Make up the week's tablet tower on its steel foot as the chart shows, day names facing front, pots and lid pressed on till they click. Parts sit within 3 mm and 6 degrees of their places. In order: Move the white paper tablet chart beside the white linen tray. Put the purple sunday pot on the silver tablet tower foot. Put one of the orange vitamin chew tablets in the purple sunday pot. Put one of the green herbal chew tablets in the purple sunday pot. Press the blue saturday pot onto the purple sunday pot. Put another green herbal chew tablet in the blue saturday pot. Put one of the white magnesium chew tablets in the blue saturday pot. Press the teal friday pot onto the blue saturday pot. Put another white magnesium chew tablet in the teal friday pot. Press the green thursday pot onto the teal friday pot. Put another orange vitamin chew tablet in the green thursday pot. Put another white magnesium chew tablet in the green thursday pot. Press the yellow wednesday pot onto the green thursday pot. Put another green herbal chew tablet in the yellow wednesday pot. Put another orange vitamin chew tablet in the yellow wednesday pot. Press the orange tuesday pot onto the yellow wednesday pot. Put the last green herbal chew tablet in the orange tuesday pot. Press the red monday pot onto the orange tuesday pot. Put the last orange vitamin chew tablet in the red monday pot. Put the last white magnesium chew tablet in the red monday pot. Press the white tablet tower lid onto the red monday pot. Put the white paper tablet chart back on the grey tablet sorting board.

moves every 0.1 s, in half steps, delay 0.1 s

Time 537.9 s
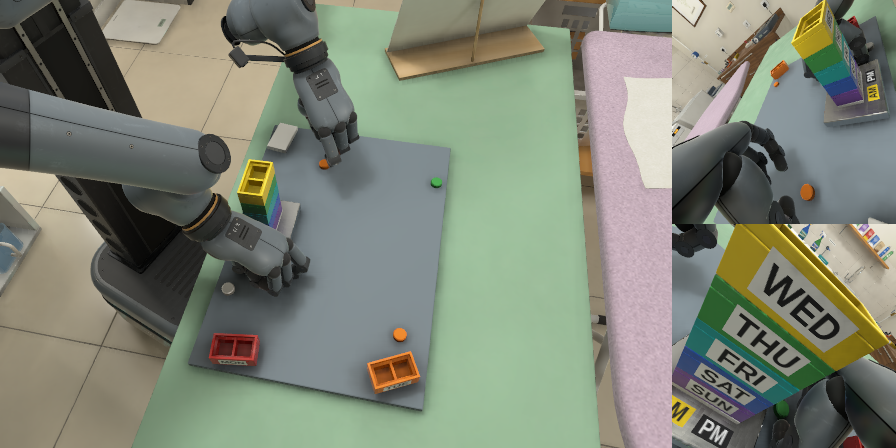C556 R467665343498600494596500471015t517525608i526568609m506544575r487540567e399548322 L488656394508600505453500588015t517476607i526432609m506456575r487459567e468616504

R499438498510500497500e476446503
R500444500506500499500e482452506
R501462502e489468504
R500484500e494486501
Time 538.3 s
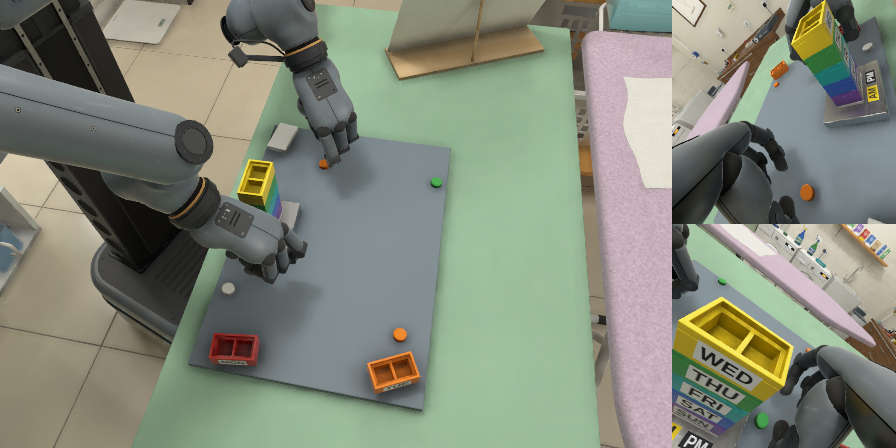C556 R467654343499600500596501471015t517524608i526568609m506544575r487540567e394539322 L488656394508600505453500588015t517476607i526432609m506456575r487459567e468616504

Re501496502
R499500498
hold
R500502500
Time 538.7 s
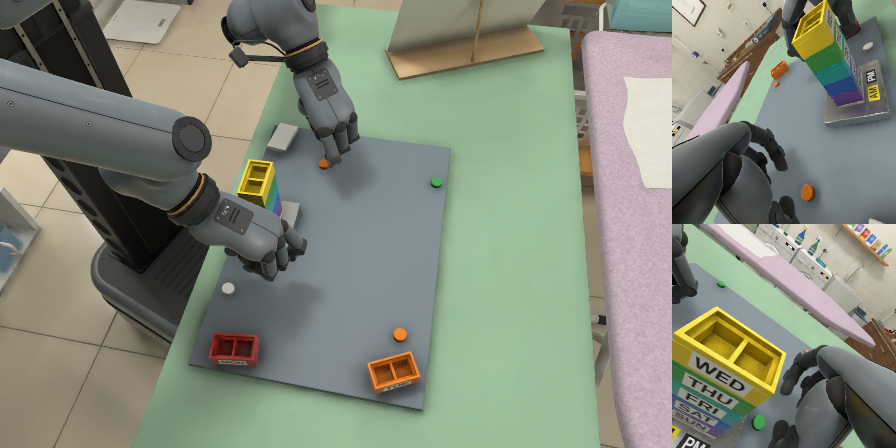C556 R467653342499600500596501471015t517524608i526568609m506544575r487540567e393537322 L488656394508600505453500588015t517476607i526432609m506456575r487459567e468616504

R501516502496500500500
R501534502491500501500
R500548500489500502500
R500554500490500503500
